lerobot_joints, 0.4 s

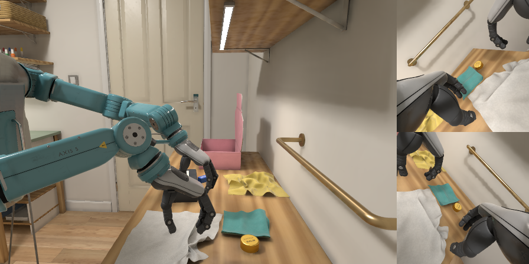R joints 67 17 -57 74 34 -69 34, 652 -95 92, 0 0 -100, 98 20 0, 41, tips 15 19 125, 21 75 125, 4 75 126. L joints 78 21 -76 71 46 -60 42, 662 99 93, 1 0 -100, -98 21 -1, 44, tips 15 -18 125, 21 -76 125, 4 -76 125. Torso joints 260. Base. Camera 704 -545 378, -6 98 -19, 100 6 0
{"right_j1.pos": 67.4, "right_j2.pos": 17.3, "right_j3.pos": -56.8, "right_j4.pos": 73.8, "right_j5.pos": 33.8, "right_j6.pos": -68.7, "right_j7.pos": 34.4, "right_grip.pos": 43, "right_thumb_x.pos": 14.7, "right_thumb_y.pos": 18.6, "right_thumb_z.pos": 124.7, "right_index_x.pos": 21.2, "right_index_y.pos": 74.9, "right_index_z.pos": 125.5, "right_middle_x.pos": 4.3, "right_middle_y.pos": 75.1, "right_middle_z.pos": 125.6, "left_j1.pos": 78.5, "left_j2.pos": 21.0, "left_j3.pos": -75.7, "left_j4.pos": 70.7, "left_j5.pos": 45.5, "left_j6.pos": -59.7, "left_j7.pos": 41.7, "left_grip.pos": 45, "left_thumb_x.pos": 14.9, "left_thumb_y.pos": -17.7, "left_thumb_z.pos": 124.5, "left_index_x.pos": 21.2, "left_index_y.pos": -76.3, "left_index_z.pos": 125.5, "left_middle_x.pos": 4.4, "left_middle_y.pos": -76.4, "left_middle_z.pos": 125.3, "t1.pos": 260.4, "forward.pos": 0.0, "left.pos": 0.0, "turn_left.pos": 0.0}

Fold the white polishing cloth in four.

{"right_j1.pos": 68.4, "right_j2.pos": 14.9, "right_j3.pos": -57.0, "right_j4.pos": 68.2, "right_j5.pos": 34.7, "right_j6.pos": -65.7, "right_j7.pos": 31.3, "right_grip.pos": 14, "right_thumb_x.pos": 15.7, "right_thumb_y.pos": 33.0, "right_thumb_z.pos": 123.8, "right_index_x.pos": 21.2, "right_index_y.pos": 62.5, "right_index_z.pos": 124.6, "right_middle_x.pos": 4.3, "right_middle_y.pos": 63.9, "right_middle_z.pos": 124.8, "left_j1.pos": 76.7, "left_j2.pos": 21.2, "left_j3.pos": -76.4, "left_j4.pos": 75.2, "left_j5.pos": 42.4, "left_j6.pos": -61.1, "left_j7.pos": 45.6, "left_grip.pos": 46, "left_thumb_x.pos": 15.0, "left_thumb_y.pos": -17.7, "left_thumb_z.pos": 124.5, "left_index_x.pos": 21.2, "left_index_y.pos": -76.4, "left_index_z.pos": 125.5, "left_middle_x.pos": 4.4, "left_middle_y.pos": -76.4, "left_middle_z.pos": 125.2, "t1.pos": 260.4, "forward.pos": 0.0, "left.pos": 0.0, "turn_left.pos": 0.0}
